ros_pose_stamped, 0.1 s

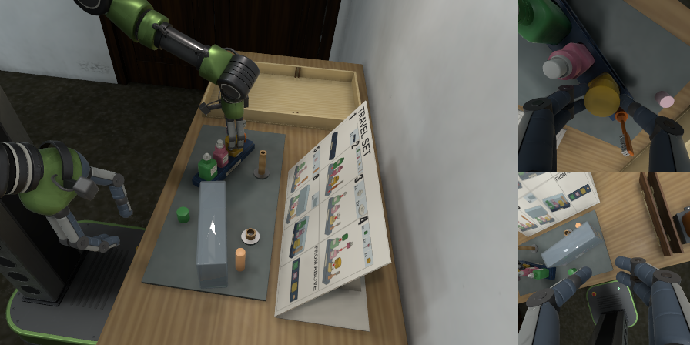R 420 -275 275, 41 11 -91, -21 -95 -21, 31, tips 0 -25 145, 12 23 146, -12 24 147. L 517 176 79, 1 -5 -100, -39 92 -5, 38, tips 0 27 145, 12 -27 147, -12 -28 146. Base. Camera 653 -553 713, -5 69 -72, 99 13 5
right_pose: {position: {x: 0.4196, y: -0.2750, z: 0.2751}, orientation: {x: -0.968, y: 0.126, z: -0.201, w: 0.084}}
right_gripper: {position: 0.0309}
right_thumb: {thumb_x: 0.0000, thumb_y: -0.0246, thumb_z: 0.1454}
right_index: {index_x: 0.0115, index_y: 0.0232, index_z: 0.1461}
right_middle: {middle_x: -0.0115, middle_y: 0.0237, middle_z: 0.1465}
left_pose: {position: {x: 0.5167, y: 0.1755, z: 0.0791}, orientation: {x: -0.199, y: 0.980, z: -0.026, w: 0.002}}
left_gripper: {position: 0.0376}
left_thumb: {thumb_x: 0.0000, thumb_y: 0.0269, thumb_z: 0.1451}
left_index: {index_x: 0.0115, index_y: -0.0274, index_z: 0.1465}
left_middle: {middle_x: -0.0115, middle_y: -0.0282, middle_z: 0.1465}
base: {forward: 0.0000, left: 0.0000, turn_left: 0.000}

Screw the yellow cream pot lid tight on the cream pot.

right_pose: {position: {x: 0.4196, y: -0.2748, z: 0.2751}, orientation: {x: -0.968, y: 0.126, z: -0.201, w: 0.084}}
right_thumb: {thumb_x: 0.0000, thumb_y: -0.0242, thumb_z: 0.1456}
right_index: {index_x: 0.0115, index_y: 0.0228, index_z: 0.1460}
right_middle: {middle_x: -0.0115, middle_y: 0.0239, middle_z: 0.1465}
left_pose: {position: {x: 0.5162, y: 0.1755, z: 0.0793}, orientation: {x: -0.153, y: 0.988, z: -0.023, w: 0.002}}
left_gripper: {position: 0.0229}
left_thumb: {thumb_x: 0.0000, thumb_y: 0.0143, thumb_z: 0.1420}
left_index: {index_x: 0.0115, index_y: -0.0178, index_z: 0.1439}
left_middle: {middle_x: -0.0115, middle_y: -0.0184, middle_z: 0.1439}
